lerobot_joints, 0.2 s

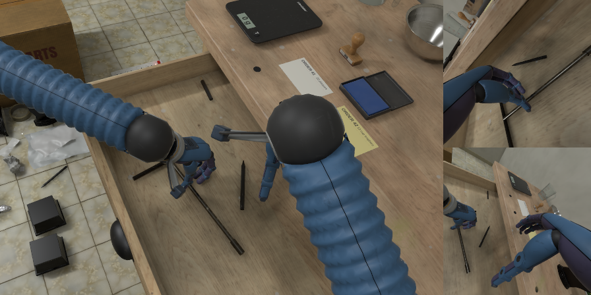R joints 44 73 -14 129 68 -89 41, 582 -441 275, 0 0 -100, 100 0 0, 116, tips 15 -27 139, 23 111 142, 6 111 142, -11 111 137. L joints 91 6 -97 99 49 -66 68, 632 -282 30, -3 2 -100, -82 57 4, 25, tips 15 -21 144, 23 -61 143, 6 -61 142, -11 -62 138. Torso joints 234. Camera 169 -420 852, 57 10 -81, 31 -95 10
{"right_j1.pos": 44.4, "right_j2.pos": 73.5, "right_j3.pos": -13.9, "right_j4.pos": 129.5, "right_j5.pos": 67.6, "right_j6.pos": -89.3, "right_j7.pos": 41.4, "right_grip.pos": 100, "right_thumb_x.pos": 15.0, "right_thumb_y.pos": -27.0, "right_thumb_z.pos": 138.7, "right_index_x.pos": 23.0, "right_index_y.pos": 110.7, "right_index_z.pos": 142.2, "right_middle_x.pos": 6.1, "right_middle_y.pos": 110.9, "right_middle_z.pos": 142.1, "right_ring_x.pos": -10.6, "right_ring_y.pos": 111.5, "right_ring_z.pos": 137.5, "left_j1.pos": 91.2, "left_j2.pos": 5.8, "left_j3.pos": -97.4, "left_j4.pos": 98.6, "left_j5.pos": 49.0, "left_j6.pos": -66.5, "left_j7.pos": 67.5, "left_grip.pos": 22, "left_thumb_x.pos": 14.9, "left_thumb_y.pos": -20.8, "left_thumb_z.pos": 144.4, "left_index_x.pos": 23.2, "left_index_y.pos": -61.0, "left_index_z.pos": 142.7, "left_middle_x.pos": 6.2, "left_middle_y.pos": -61.5, "left_middle_z.pos": 142.5, "left_ring_x.pos": -10.9, "left_ring_y.pos": -62.1, "left_ring_z.pos": 138.0, "t1.pos": 233.8}

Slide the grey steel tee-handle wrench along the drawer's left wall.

{"right_j1.pos": 44.4, "right_j2.pos": 73.5, "right_j3.pos": -13.9, "right_j4.pos": 129.5, "right_j5.pos": 67.6, "right_j6.pos": -89.3, "right_j7.pos": 41.4, "right_grip.pos": 100, "right_thumb_x.pos": 15.0, "right_thumb_y.pos": -27.0, "right_thumb_z.pos": 138.7, "right_index_x.pos": 23.1, "right_index_y.pos": 110.7, "right_index_z.pos": 142.2, "right_middle_x.pos": 6.1, "right_middle_y.pos": 110.9, "right_middle_z.pos": 142.1, "right_ring_x.pos": -10.6, "right_ring_y.pos": 111.5, "right_ring_z.pos": 137.5, "left_j1.pos": 90.5, "left_j2.pos": 5.7, "left_j3.pos": -97.8, "left_j4.pos": 98.3, "left_j5.pos": 48.1, "left_j6.pos": -66.1, "left_j7.pos": 67.7, "left_grip.pos": 13, "left_thumb_x.pos": 14.9, "left_thumb_y.pos": -27.7, "left_thumb_z.pos": 144.4, "left_index_x.pos": 23.2, "left_index_y.pos": -55.6, "left_index_z.pos": 142.7, "left_middle_x.pos": 6.2, "left_middle_y.pos": -56.2, "left_middle_z.pos": 142.5, "left_ring_x.pos": -10.9, "left_ring_y.pos": -56.7, "left_ring_z.pos": 137.0, "t1.pos": 233.9}
